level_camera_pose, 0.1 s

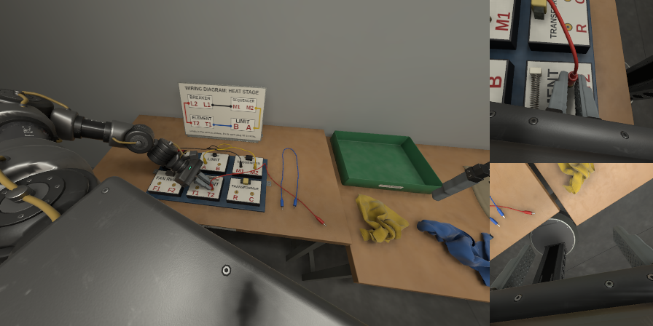R 450 301 123, 0 100 0, 88 0 -47, 110. L -143 571 326, 67 70 -22, -31 0 -95, 12. Base. Head 28 53. Camera 641, 0 79 61, 100 0 0
R612575281500600500588500453110 L464643331567570478469500405012 B500500500 E500500

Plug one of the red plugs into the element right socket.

L464645331567571478469500405000 E499500
